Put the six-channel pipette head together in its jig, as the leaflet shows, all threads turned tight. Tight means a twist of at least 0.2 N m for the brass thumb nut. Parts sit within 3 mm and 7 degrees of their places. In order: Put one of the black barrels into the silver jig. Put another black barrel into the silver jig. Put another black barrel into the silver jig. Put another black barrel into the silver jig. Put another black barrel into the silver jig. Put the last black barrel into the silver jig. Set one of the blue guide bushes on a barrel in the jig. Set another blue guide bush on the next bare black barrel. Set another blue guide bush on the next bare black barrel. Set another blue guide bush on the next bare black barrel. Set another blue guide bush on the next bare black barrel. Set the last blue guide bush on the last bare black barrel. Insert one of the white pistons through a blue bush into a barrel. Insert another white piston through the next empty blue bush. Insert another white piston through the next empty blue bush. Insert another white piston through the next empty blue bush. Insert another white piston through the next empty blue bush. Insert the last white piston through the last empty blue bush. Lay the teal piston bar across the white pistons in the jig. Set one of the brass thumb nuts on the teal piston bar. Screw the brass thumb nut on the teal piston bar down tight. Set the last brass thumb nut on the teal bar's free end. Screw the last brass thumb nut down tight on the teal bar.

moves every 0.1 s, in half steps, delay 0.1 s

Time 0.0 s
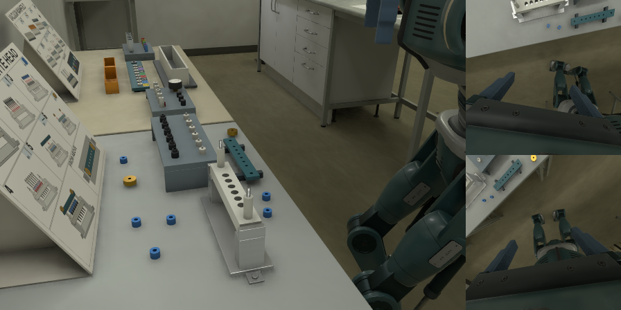C527 R558525492500600500514500599110e569484565 L550534411500600500513500599110e609496366

hold
B500501500
B501504500
B503507501
B504511502
B505515502
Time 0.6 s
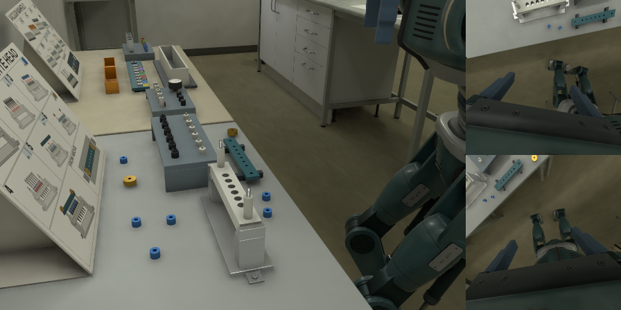C527 R558525491500600500514500599110e569484564 L549534410499600500513500599110e608496365

B506519502
B507521502
B508524503
B510527504
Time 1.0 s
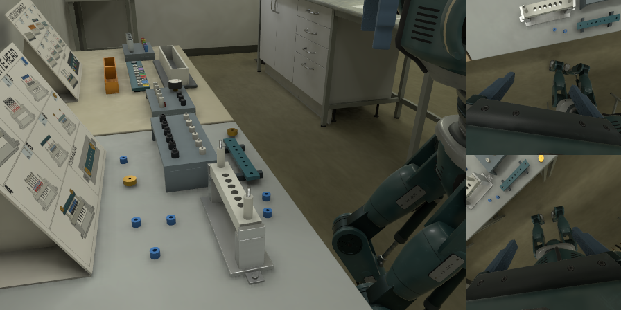C527 R554525483500600500513500599110e565484556 L546534402499600500513500599110e605496358

B511530504
B511532504
B511534504
B512536504
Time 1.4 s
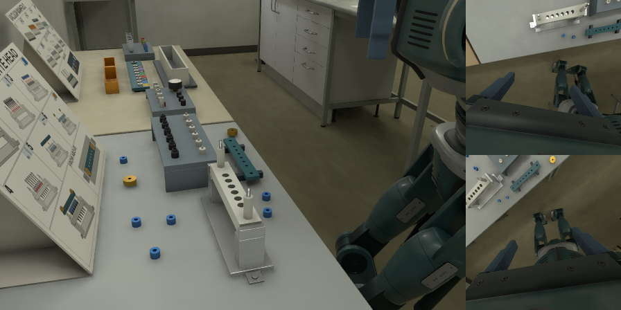C527 R548525470500600500512500599110e558484544 L541534389500600500512500599110e601496345

B513537504
B513538505
B513539505
B513539505
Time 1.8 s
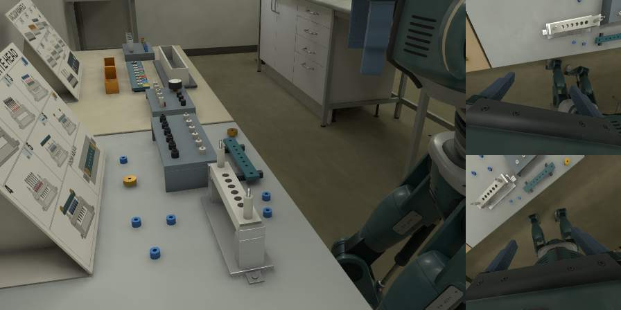C527 R540525454500600500510500599110e550484528 L535534373500600500510500599110e595496330

B513539505
B513539505
B513538504
B513537504
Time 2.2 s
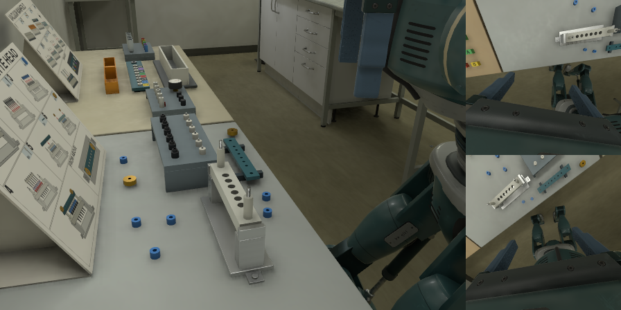C527 R533525437500600500509500600110e541484510 L529534355500600500509500600110e590496314

B512535504
B511534505
B510531504
B510529504
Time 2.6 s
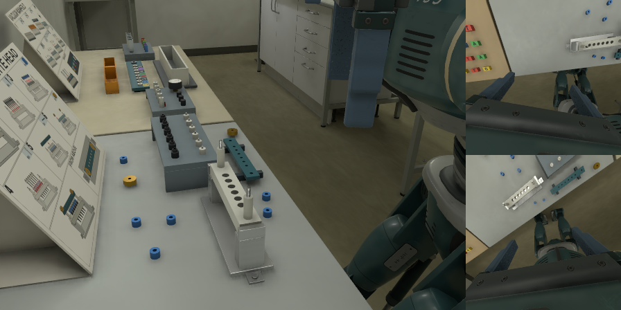C527 R527525421500600500508500600110e534484495 L523534340500600500508500600110e585496298

B509526503
B508524503
B507521502
B506517502
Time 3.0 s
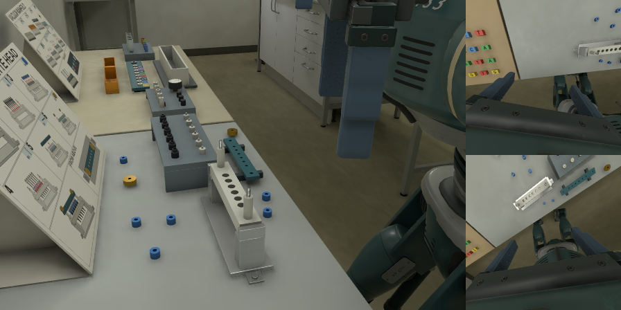C527 R522525409500600500507500600110e528484483 L519534327500600500507500600110e581496287

B505513502
B503510502
B502507501
hold
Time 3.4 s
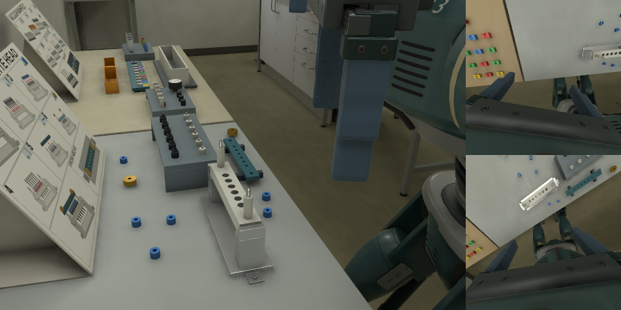C527 R519525403500600500506500600110e525484476 L517534321500600500506500600110e579496281

hold
hold
hold
hold
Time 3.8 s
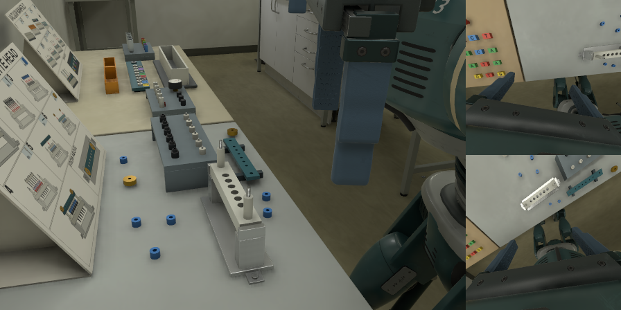C527 R519525402500600500506500600110e525484476 L517534320500600500506500600110e579496280

hold
hold
hold
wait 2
R491512508500506500460
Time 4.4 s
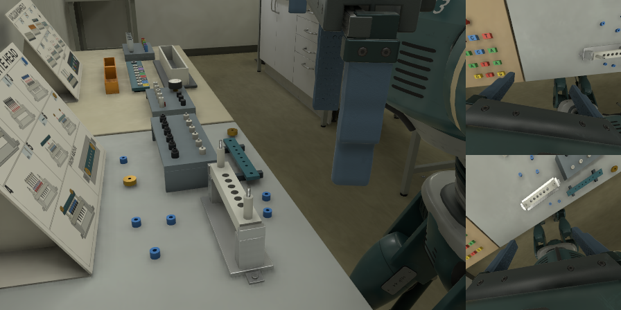C527 R519525402500600500506500600110e525484476 L517534320500600500506500600110e579496280

R480526517500514500460
R464544530500526500460
R451558538500534500460
R447566543500536500460
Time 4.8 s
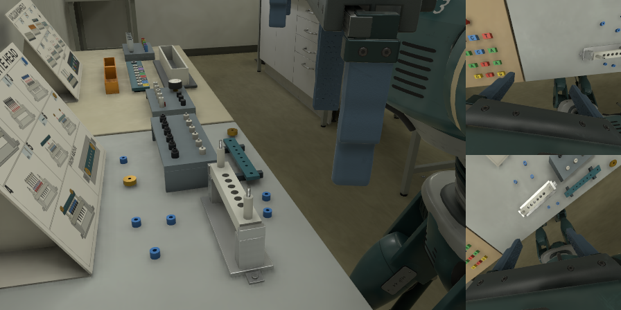C527 R514532406500600500520500598085e524486479 L517534320500600500506500600110e579496280

R445568544500538500460e494526539
R445566544500538500460
R445566544500538500465
R445568544500538500500
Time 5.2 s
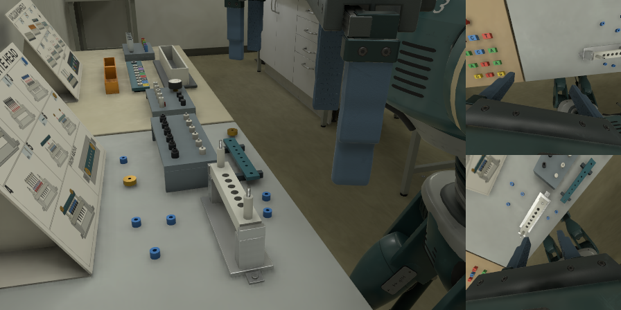C527 R502546416500600500546500589049e522492488 L517534320499600500506500600110e579496280

R445566544500538500500
R445566544500538500500
R447566543501538502500e496526519
R445566544501538502500e496526517
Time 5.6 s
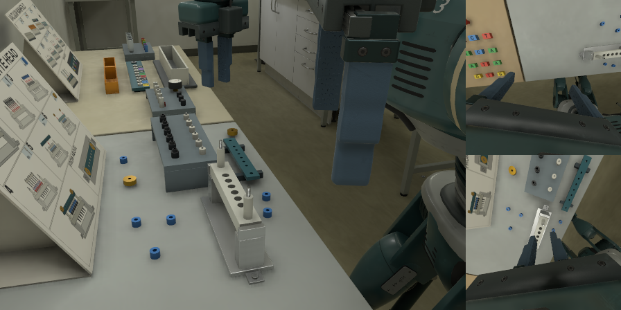C527 R490561425501600500570500572027e520500494 L517534320499600500506500600110e579496280

R445566544500538500500e494530516
R446570546500538500500e491532513
R447572543501536502500
R449576542501536502500
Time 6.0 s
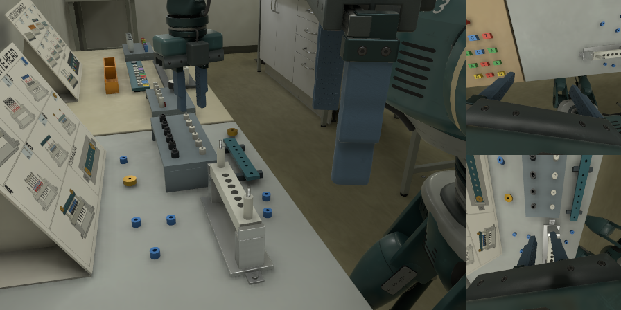C527 R478576435501600500587499549027e519506497 L517534320500600500506500600110e579496280

R451576538500534500500
R464568530500526500500
R479554518498514501500
R488534508499506503500
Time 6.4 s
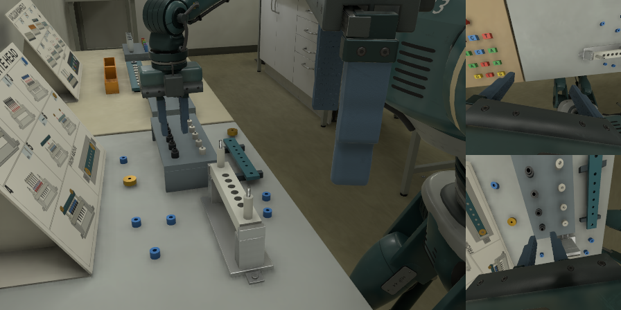C527 R469591442501600500596499529027e516515498 L517534320500600500506500600110e579496280

R497518502
R500506500
hold
R500500500
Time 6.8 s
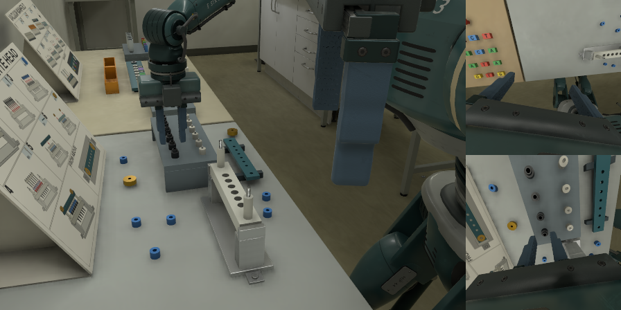C527 R469595443500600500596500528027e515517498 L517534320500600500506500600110e579496280

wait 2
R504510500
R506522498
R504530500
R502532499
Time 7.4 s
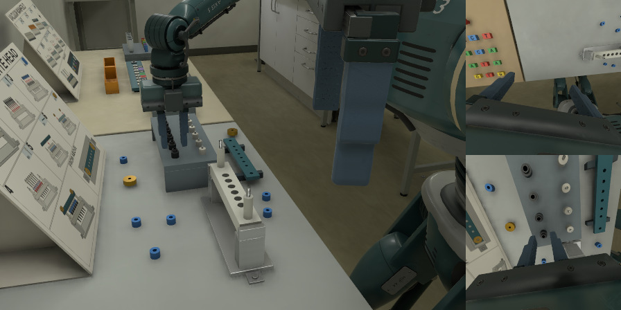C527 R469598443500600500596500528027e515518498 L517534320500600500506500600110e579496280

R500526500
R500514500
R500506500
hold
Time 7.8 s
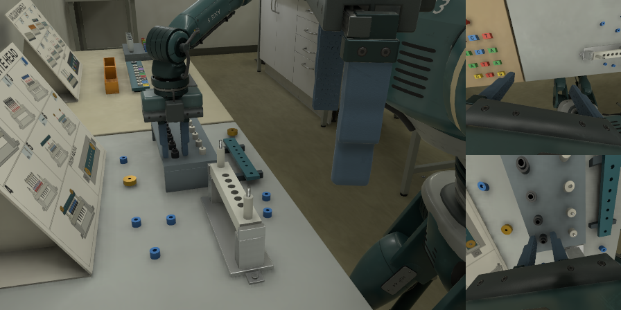C527 R469602443500600500596500528027e514521498 L517534320500600500506500600110e579496280

hold
hold
R500500500500500500472
hold
hold
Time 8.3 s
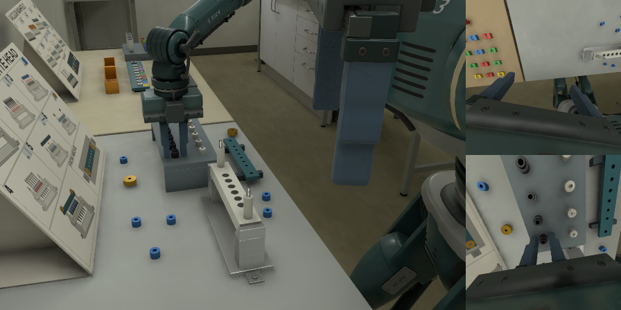C527 R469602443500600500596500528018e514521498 L517534320500600500506500600110e579496280

hold
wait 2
R500492500
R500478500
R500456500
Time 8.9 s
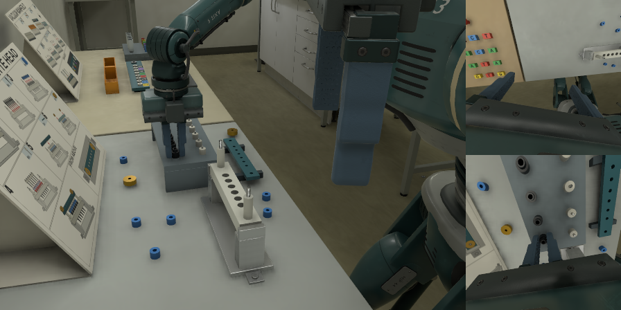C527 R469602443500600500596500528015e514521498 L517534320500600500506500600110e579496280

R500436500e510462501
R501424494
R506424484
R512438464
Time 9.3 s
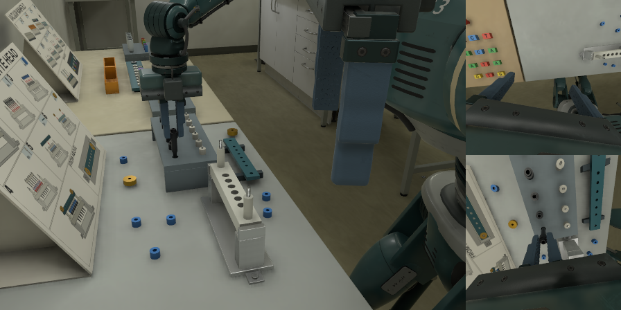C527 R469589442500600500596500528015e516514498 L517534320500600500506500600110e579496280

R521456437
R531470419
R541476412
R554480418
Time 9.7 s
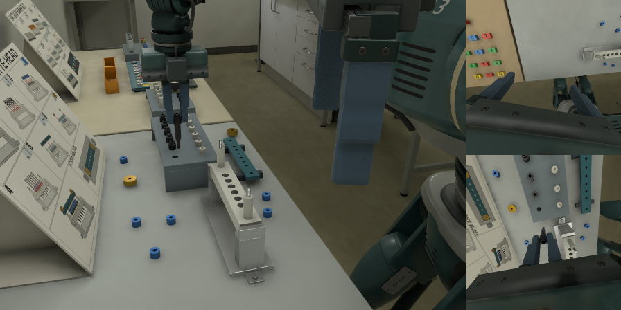C527 R474579430500600500596500528015e515508492 L517534320500600500506500600110e579496280

R568480428
R573484447499500498500e504472476
R569494470
R552508488
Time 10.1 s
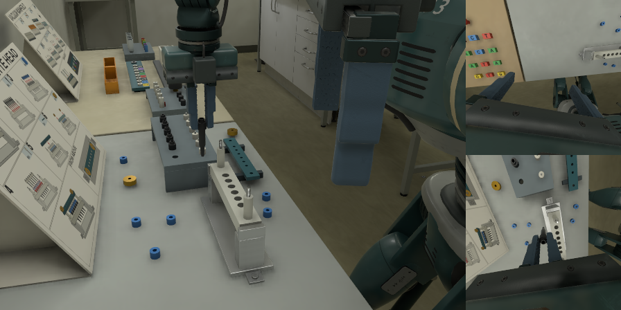C527 R488575415500600500596500528015e514503484 L517534320500600500506500600110e579496280

R528526496
R509530499
R501522502
R500510500
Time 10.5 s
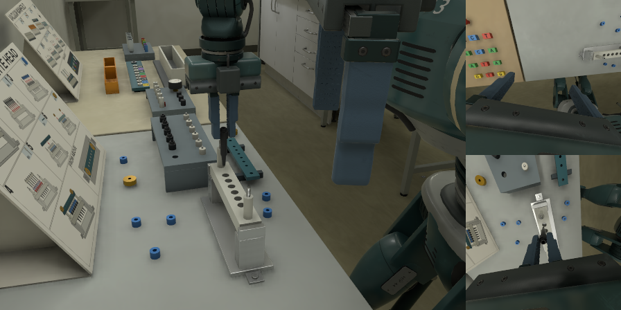C527 R495579414500600500596500528015e514503484 L517534320500600500506500600110e579496280

hold
hold
hold
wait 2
R501506502
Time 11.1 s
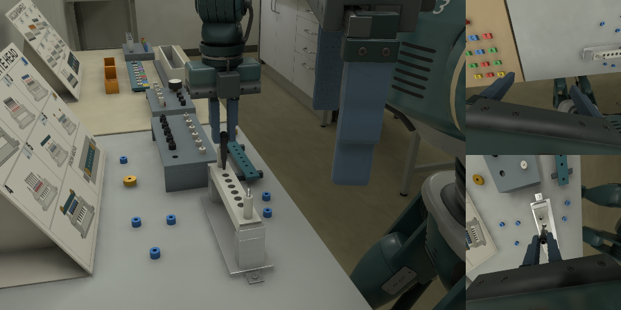C527 R495580414500600500596500528015e514504484 L517534320500600500506500600110e579496280

R504512502
R504516502
R501516502
R500524500
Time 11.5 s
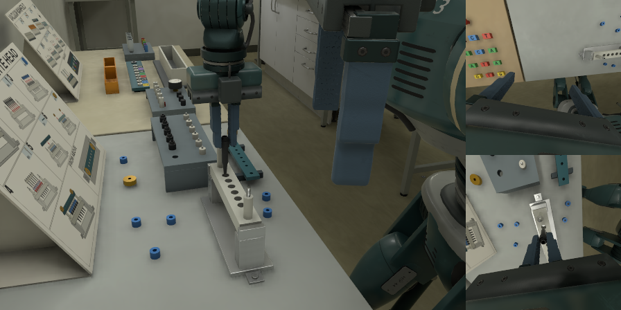C527 R495582414500600500596500528015e513505484 L517534320500600500506500600110e579496280

R502534499
R500542500
R500542500
R500538500
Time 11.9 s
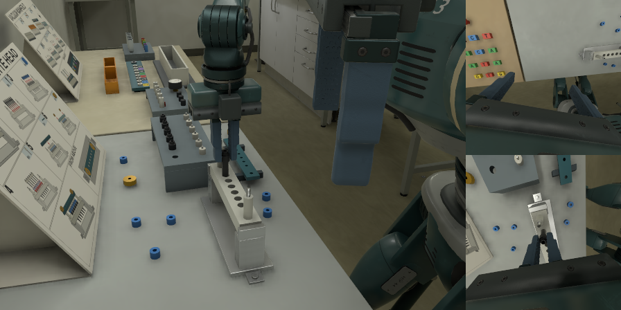C527 R495590414501600500596500528015e512508483 L517534320500600500506500600110e579496280

R500530500
R500520500e497502492
R500512500e498498494
hold
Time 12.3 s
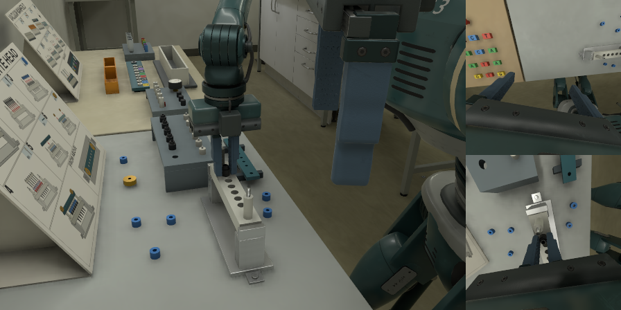C527 R496596414501600500596500528015e511511482 L517534320500600500506500600110e579496280

hold
hold
R500502500500500500513
hold
hold
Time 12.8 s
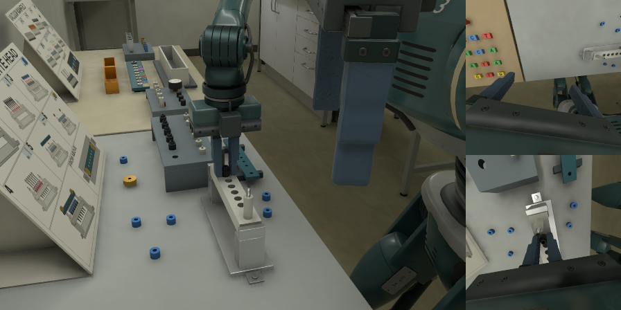C527 R496596414500600500596500528019e510511482 L517534320500600500506500600110e579496280

hold
R500492500
R500478500
R498454501
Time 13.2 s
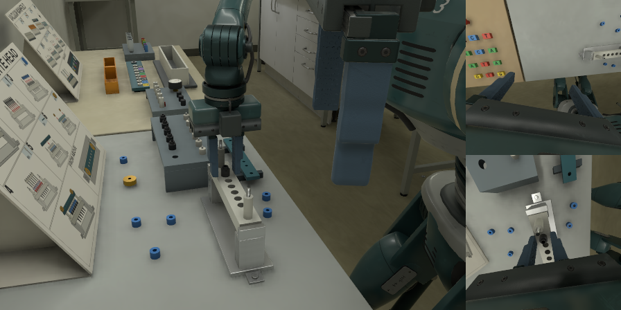C527 R496595414500600500596500528028e511511482 L517534320500600500506500600110e579496280

R496430505
R491424513
R483432522
R472460537
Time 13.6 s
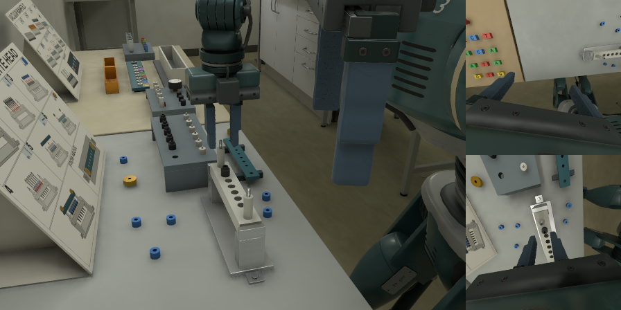C527 R494581416500600500596500528028e514505485 L517534320500600500506500600110e579496280

R461490554
R450514567
R442524577e511520540
R440526581
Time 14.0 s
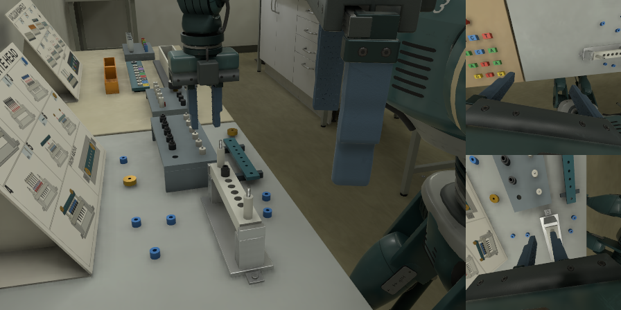C527 R485580428500600500596500528028e516506493 L517534320500600500506500600110e579496280

R438526582
R440528581
R444532576
R457538558501500502500
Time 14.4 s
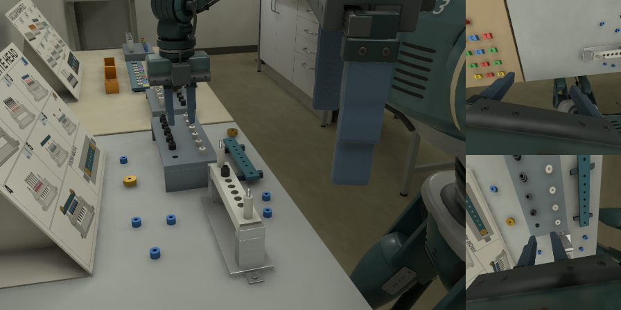C527 R472586445501600500596499528028e519512501 L517534320499600500506500600110e579496280

R474544533
R488538515
R496524505
R500512500
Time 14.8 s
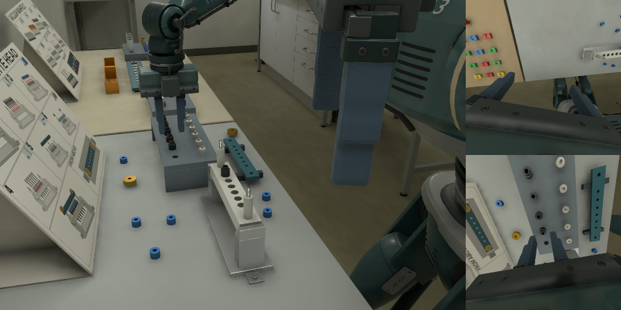C527 R467594452500600500596500528028e518517503 L517534320500600500506500600110e579496280

hold
hold
hold
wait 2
R499512498
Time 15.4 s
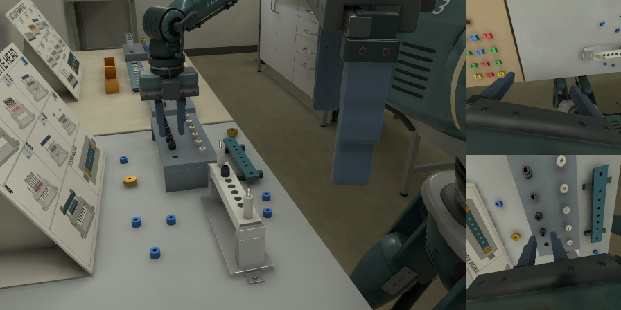C527 R467595452500600500596500528028e518518503 L517534320500600500506500600110e579496280

R499526498
R498532501e494508494
R498530501
R500520500
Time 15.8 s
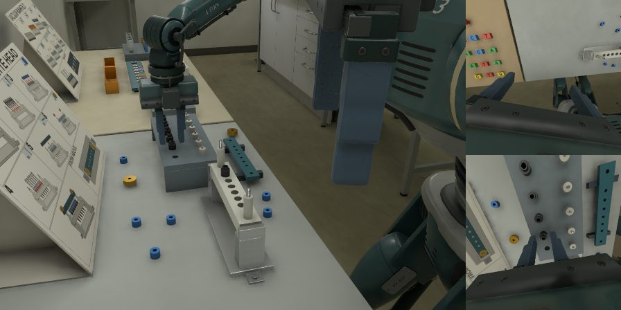C527 R467600452500600500596500528028e517520502 L517534320500600500506500600110e579496280

R500512500
R500506500
hold
hold
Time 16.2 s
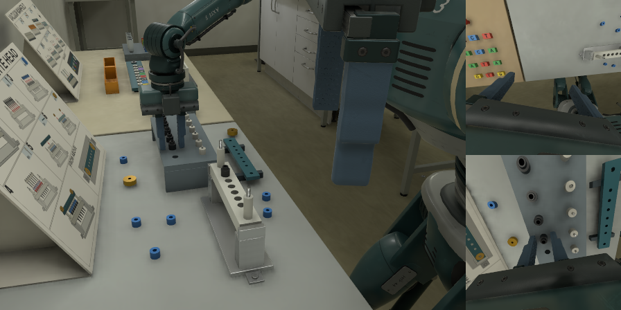C527 R467602452500600500596500528028e517521502 L517534320500600500506500600110e579496280

hold
R500500500500500500472
hold
hold
hold
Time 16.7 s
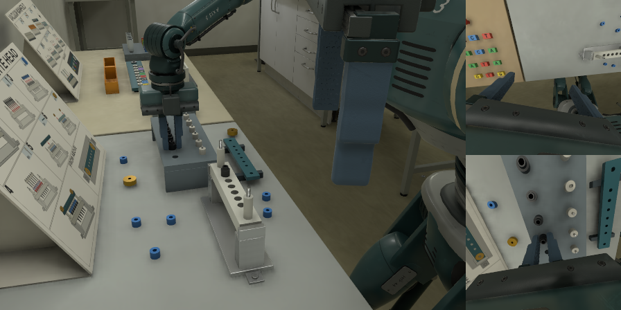C527 R467602452500600500596500528015e517521502 L517534320500600500506500600110e579496280

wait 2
R500492500
R500478500
R500456500
R500434500
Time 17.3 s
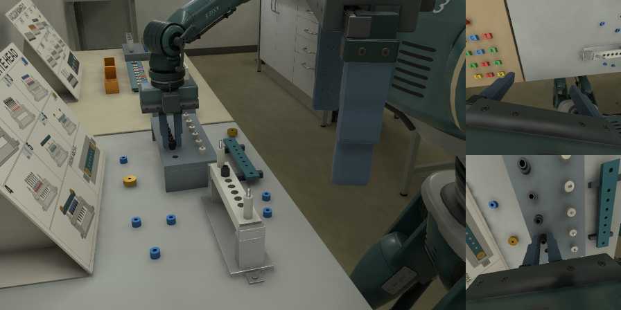C527 R467600452500600500596500528015e517520502 L517534320500600500506500600110e579496280

R503424493
R506428484
R513442461
R522458434
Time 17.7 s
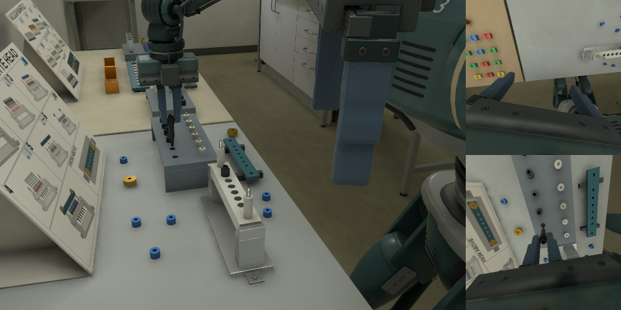C527 R467586450500600500596500528015e519514502 L517534320500600500506500600110e579496280

R529472412e483472451
R534480405
R540484406
R547486411
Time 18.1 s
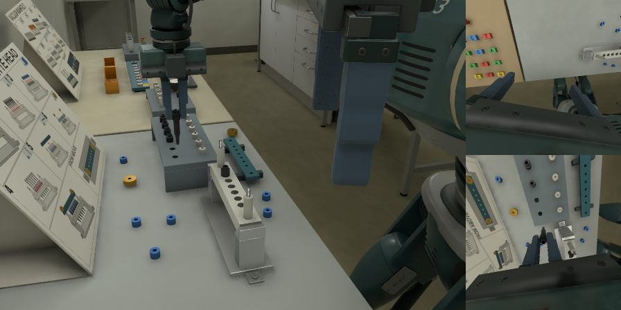C527 R473578433500600500596500528015e516508493 L517534320500600500506500600110e579496280

R556484417
R566484425
R573490439e500476467
R571496459e505476478
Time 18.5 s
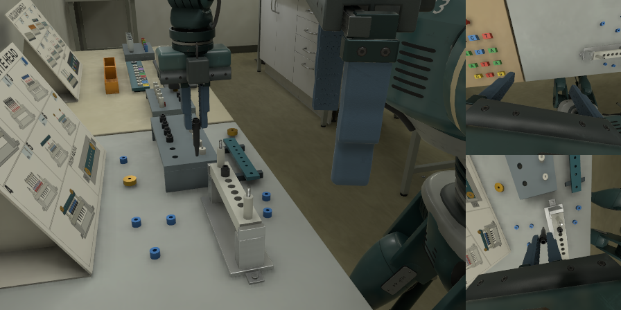C527 R485575415500600500596500528015e514504483 L517534320500600500506500600110e579496280

R554508477
R530524491
R511530498
R502522499
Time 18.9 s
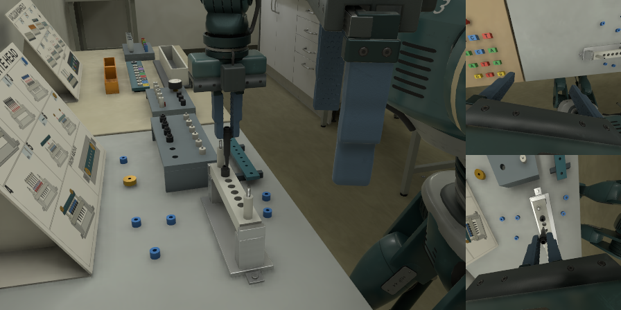C527 R497577409500600500596500528015e514501480 L517534320500600500506500600110e579496280

R499510498
hold
hold
hold
hold
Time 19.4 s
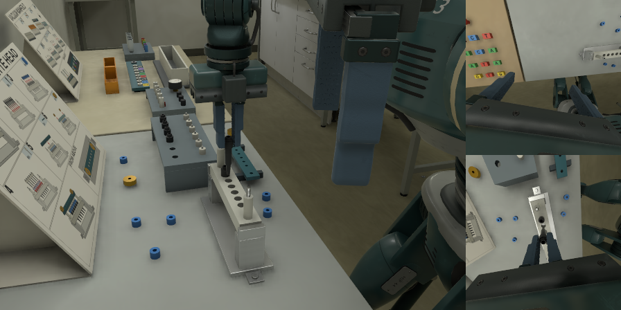C527 R497580409500600500596500528015e513503479 L517534320500600500506500600110e579496280

hold
R501512502
R501526502
R500534500
R497538499
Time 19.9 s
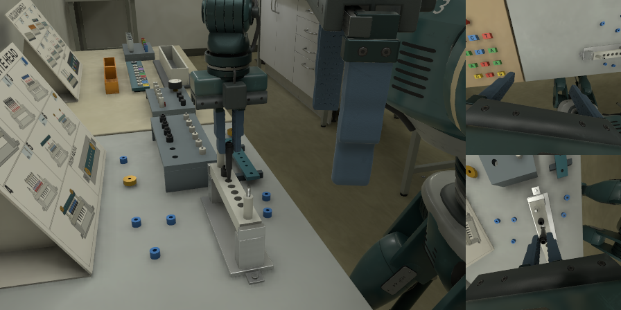C527 R497584409500600500596500528015e513504479 L517534320500600500506500600110e579496280

R500542500
R500542500
R500536500
R500530500
